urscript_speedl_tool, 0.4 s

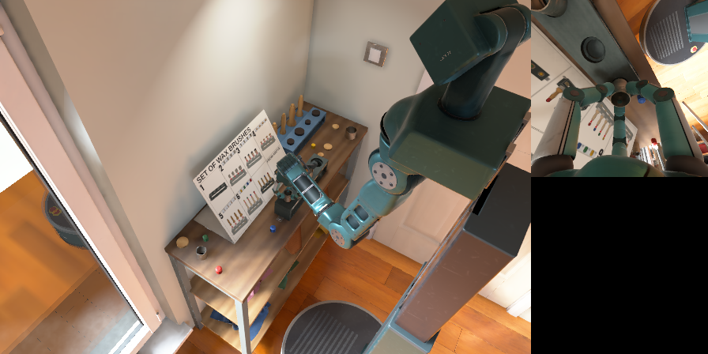R 91 1124 860, 0 100 0, -15 0 -99, 23, tips 0 -18 152, 17 10 152, -19 11 152. Base. Camera 1233, 1 77 64, 100 -1 0

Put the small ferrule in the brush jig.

speedl(in_tool([0.002, -0.001, 0.037, 0.00, 0.00, 0.00]), a=5)
rq_move(242)
set_thumb([0.000, 0.000, 0.000])
set_index([0.000, 0.002, 0.000])
set_middle([0.000, 0.000, 0.000])
set_base([0.000, 0.000, 0.000])
